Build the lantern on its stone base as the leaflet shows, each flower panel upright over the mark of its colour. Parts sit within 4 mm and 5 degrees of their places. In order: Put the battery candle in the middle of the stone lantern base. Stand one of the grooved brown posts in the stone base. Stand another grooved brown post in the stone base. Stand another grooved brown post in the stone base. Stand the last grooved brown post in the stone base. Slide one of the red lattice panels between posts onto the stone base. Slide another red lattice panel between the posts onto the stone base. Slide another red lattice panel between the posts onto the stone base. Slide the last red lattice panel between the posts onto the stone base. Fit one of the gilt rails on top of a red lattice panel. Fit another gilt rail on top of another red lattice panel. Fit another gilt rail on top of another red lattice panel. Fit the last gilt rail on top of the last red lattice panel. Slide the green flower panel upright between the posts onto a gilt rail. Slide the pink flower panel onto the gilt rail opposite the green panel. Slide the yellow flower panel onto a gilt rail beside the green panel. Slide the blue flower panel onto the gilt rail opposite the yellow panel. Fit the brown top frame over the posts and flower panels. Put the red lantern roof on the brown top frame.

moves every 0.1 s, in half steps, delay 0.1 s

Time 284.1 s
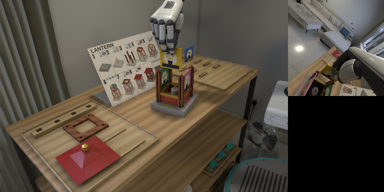C529 R521573475497600495446494416000t522557676i534577678m510577678r486561579l469560572e631497470

R500502496
hold
hold
hold
hold
hold
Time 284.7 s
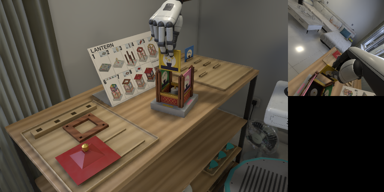C529 R520573475496600494447493416000t522557676i534577678m510577678r486561579l469560572e631497470

R506496503
hold
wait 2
R502500500
R502502500498500500500
R502506500
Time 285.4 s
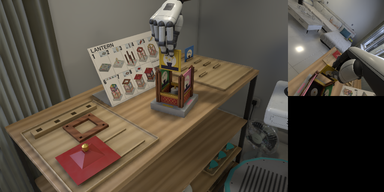C529 R520573475496600494447493416000t522557676i534577678m510577678r486561579l469560572e631497470

R502508502
R502508502498500502500
R504506502t501517494
R504506500
R504506500
